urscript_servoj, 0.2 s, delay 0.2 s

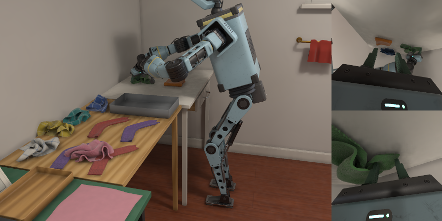R joints 88 -8 -83 12 41 -56 66, 722 -167 802, 45 -32 -83, 51 86 -6, 43. L joints 67 59 -62 110 113 -53 -61, 426 150 933, -2 -81 -58, 100 -2 0, 49. Torso joints 460. Base. Camera -235 2115 1489, 28 -89 -36, -96 -29 -2
servoj([1.5386, -0.1421, -1.4419, 0.2023, 0.7214, -0.9781, 1.1487]) # right
rq_move(154) # right
servoj([1.1673, 1.0234, -1.0753, 1.9221, 1.9673, -0.9321, -1.0638]) # left
rq_move(140) # left
set_torso([0.460])
set_base([0.000, 0.000, 0.0000])

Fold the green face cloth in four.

servoj([1.5088, 0.0431, -1.4863, 0.5874, 0.6518, -1.0896, 1.3209]) # right
servoj([1.1687, 1.0228, -1.0756, 1.9231, 1.9657, -0.9320, -1.0612]) # left
set_base([0.000, 0.000, 0.0003])
